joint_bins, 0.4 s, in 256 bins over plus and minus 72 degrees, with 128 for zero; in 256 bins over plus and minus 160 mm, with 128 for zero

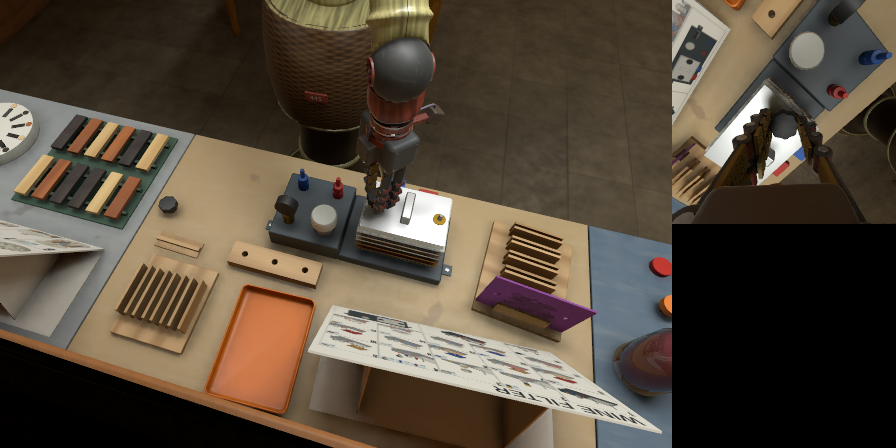R joints -22 18 31 93 0 38 70, 547 214 160, 0 0 -100, -73 -68 0, 35. Torso joints 279. Base. Camera 983 227 785, -49 -10 -87, -23 97 2

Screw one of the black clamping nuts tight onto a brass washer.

128 128 128 128 128 128 215 0 128 128 128 128
